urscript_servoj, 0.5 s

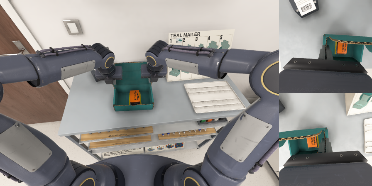R joints -16 27 16 96 -41 56 46, 500 -61 1021, 34 2 -94, 6 -100 0, 2. L joints -18 19 4 103 -35 52 40, 486 134 1020, 34 2 -94, 3 -100 0, 2. Torso joints 486. Base. Head 0 52. Camera 48 0 1493, 61 0 -79, 0 -100 0
servoj([-0.2841, 0.4683, 0.2781, 1.6821, -0.7123, 0.9772, 0.8066]) # right
rq_move(251) # right
servoj([-0.3077, 0.3258, 0.0706, 1.7936, -0.6187, 0.9090, 0.7047]) # left
rq_move(251) # left
set_torso([0.486])
set_base([0.000, 0.000, 0.0000])
set_head([-0.0011, 0.9078])

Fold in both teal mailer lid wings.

servoj([-0.5000, 0.3706, 0.0863, 2.0673, -1.2744, 0.6455, 1.5117]) # right
rq_move(255) # right
servoj([-0.5186, 0.2383, -0.0867, 2.1745, -1.2690, 0.5873, 1.4732]) # left
rq_move(255) # left
set_head([-0.0033, 0.9077])
